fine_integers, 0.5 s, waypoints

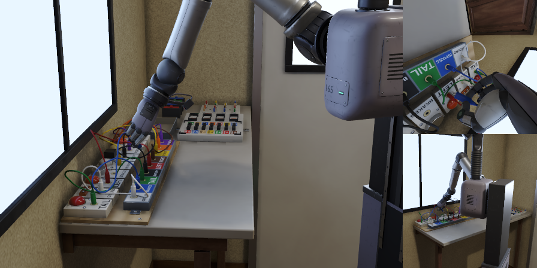R 478 -348 130, 36 -53 -77, 47 81 -33, 2, tips 15 28 90, 16 47 91, 6 38 53, -8 36 47. Base. Camera 769 974 543, -32 -90 -28, -94 34 0
47789,-34841,12992,5335,25110,-6390,227,1480,2753,9003,1589,4685,9133,565,3794,5253,-835,3625,4679,0,0,0

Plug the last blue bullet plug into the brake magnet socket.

50745,-41157,13249,10618,19155,-6339,29,1581,3555,8703,1699,3984,8738,567,3796,5244,-831,3573,4724,0,23,0
